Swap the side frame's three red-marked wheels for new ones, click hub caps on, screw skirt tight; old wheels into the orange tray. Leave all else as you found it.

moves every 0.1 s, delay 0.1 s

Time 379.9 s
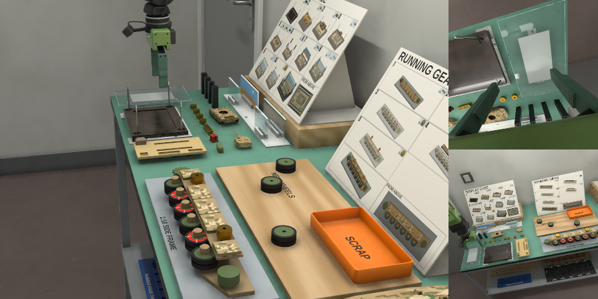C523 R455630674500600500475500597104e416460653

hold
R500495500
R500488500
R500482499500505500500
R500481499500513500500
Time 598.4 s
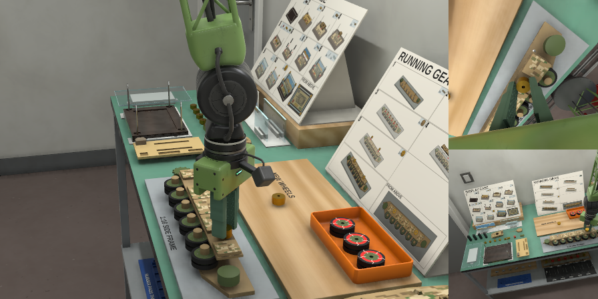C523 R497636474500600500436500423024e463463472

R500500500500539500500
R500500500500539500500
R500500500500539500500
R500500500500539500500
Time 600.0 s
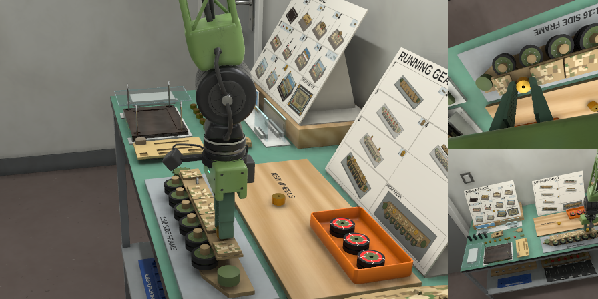C523 R497636474500600500489500599024e463463472

R501500500500539500500
R501500500500539500500
R501500500500539499500
R501500500500539499500
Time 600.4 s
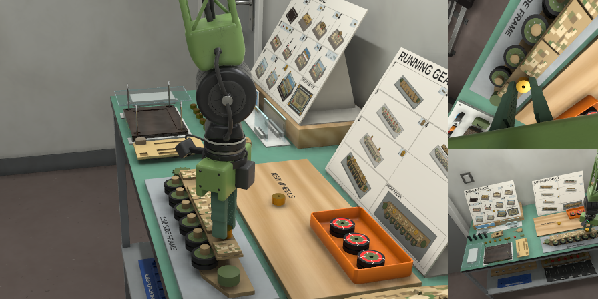C523 R497636474500600500554500584024e463463472

R501500500500539500500
R501500500500539500500
R501500499500539500500
R501500499500539500500
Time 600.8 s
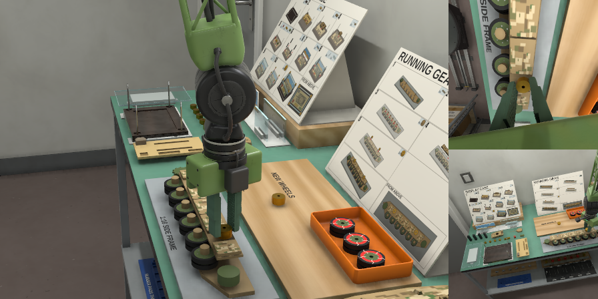C523 R497636474500600500592500539024e463463472

R501500499500539500500
R501500499500539500500
R500500499500539500500
R500500499499538500500
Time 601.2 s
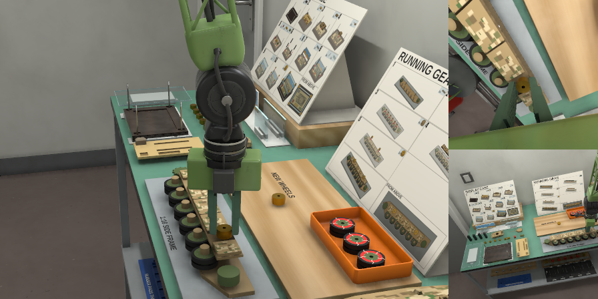C523 R497636474500600500598500480024e463463472

R500500499499538500500
R500500500500539500500
R500500499500539500500
R500500499500539500500
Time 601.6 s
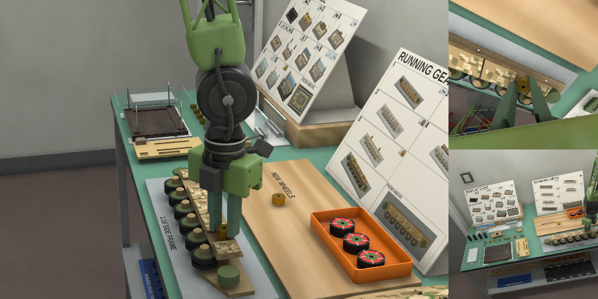C523 R497636474500600500575500434024e463463472

R500500499500539500500
R500500500500537500500
R500500500500523500500
hold
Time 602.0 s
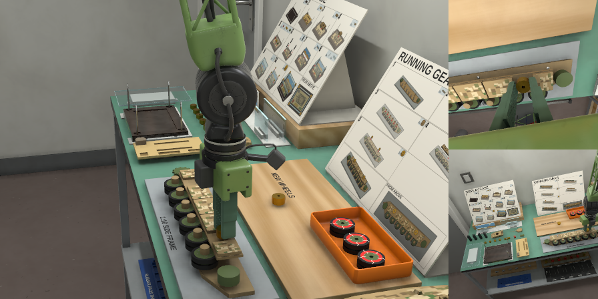C523 R497636474500600500528500404024e463463472

hold
R500500499500492500510
R500500500500483500500
R500500500500473500500
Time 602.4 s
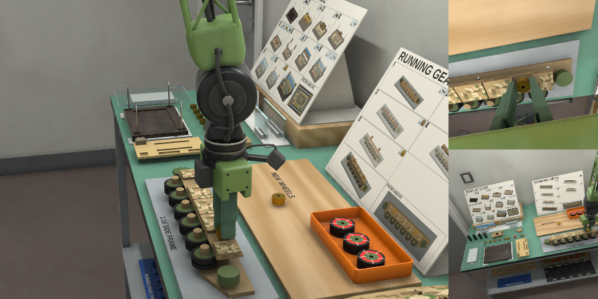C523 R497636474500600500535500406028e463463472

R500500500500465500500
R500500500500462500500
R500500500500461500500
R500500500500461500500
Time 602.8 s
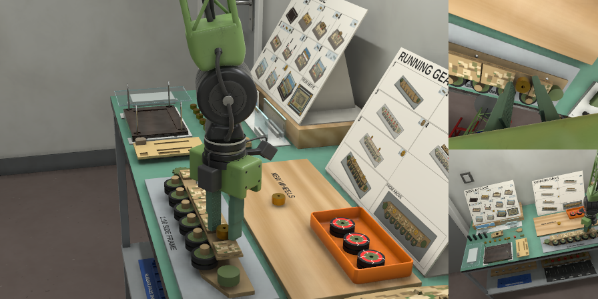C523 R497636474500600500582500443034e463463472

R500500500500461500500
R500500500500461500500
R500500500500461500500
R500500500500461500500
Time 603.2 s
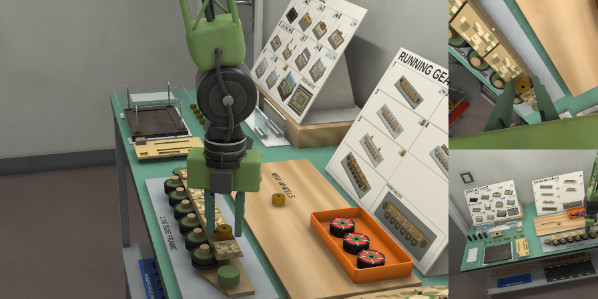C523 R497636474500600500600500500034e463463472

R500500500500461500500
R500500500500461500500
R500500500500462500500
R500500500500462500500
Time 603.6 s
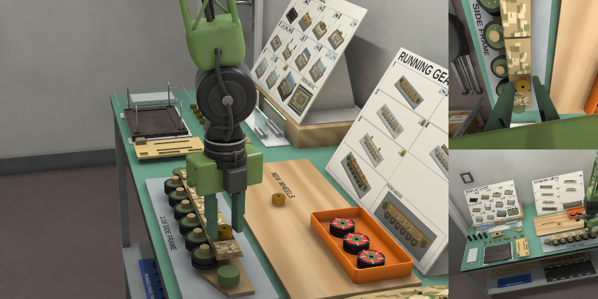C523 R497636474500600500586500550034e463463472

R500500500500461500500
R500500500500461500500
R500500500500461500500
R500500500500461500500
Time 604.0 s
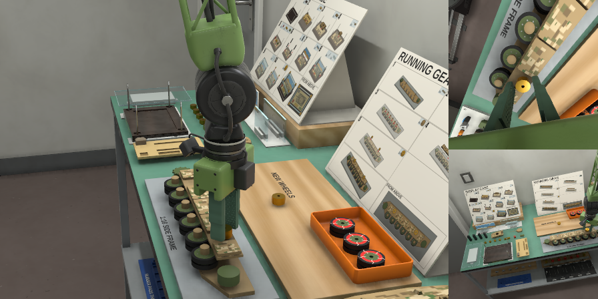C523 R497636474500600500536500593034e463463472

R500500500500461500500
R500500500500461500500
R500500500500461500500
R500500500500461500500
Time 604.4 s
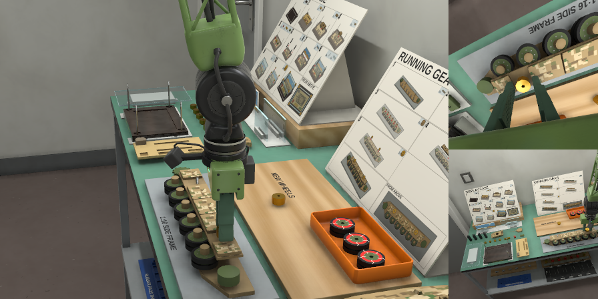C523 R497636474500600500477500597034e463463472

R500500500500461500500
R500500500500462500500
R500500500500462500500
R500500500500461500500
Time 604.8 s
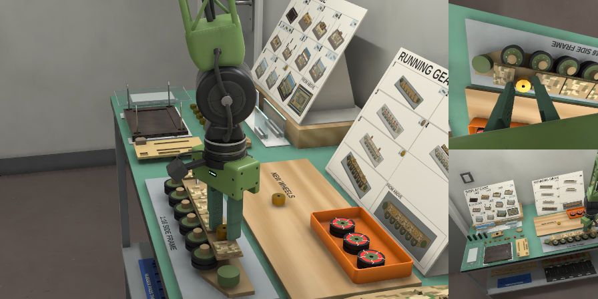C523 R497636474500600500431500573034e463463472

R500500500500461500500
R500500500500461500500
R500500500500461500500
R500500500500461500500
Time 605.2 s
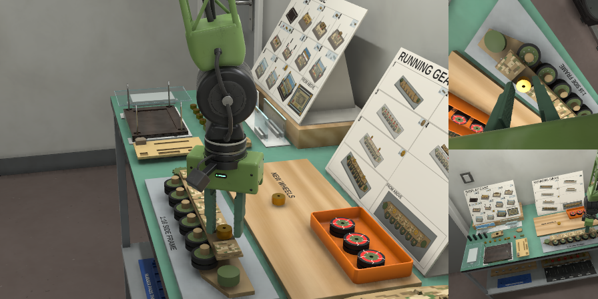C523 R497636474500600500401500513034e463463472

R500500500500461500500
R500500500500461500500
R499500500500461500500
R499500500500462500500
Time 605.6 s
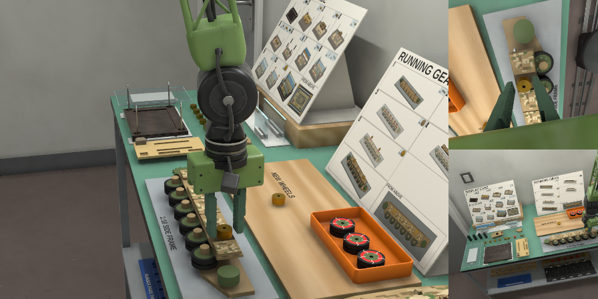C523 R497636474499600500411500455034e463463472

R500500500500462499500
R501500500500461499500
R500500500500461500500
R500500500500461500500
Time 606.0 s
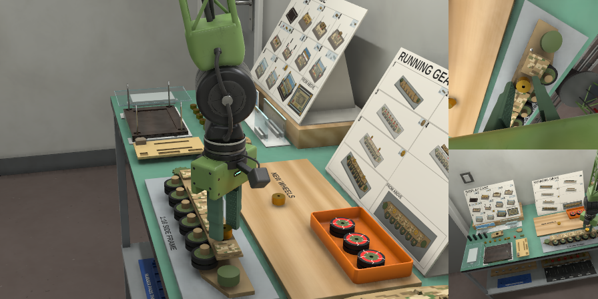C523 R497636474500600500452500412034e463463472

R500500500500464500500
R500500500500478500500
hold
hold
